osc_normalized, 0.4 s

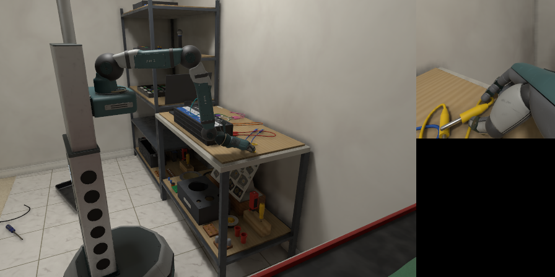R 648 -236 805, 78 24 -59, 32 -95 4, 19, tips 15 22 124, 15 69 125, 7 44 69. Base. Camera -190 -1230 1339, 48 80 -35, 86 -51 0

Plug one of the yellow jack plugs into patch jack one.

[0.005, 0.000, 0.004, -0.005, 0.006, 0.008, 0.61, 0.000, 0.022, 0.004, 0.001, -0.008, 0.000, 0.003, -0.003, 0.005, 0.000, 0.000, 0.000]
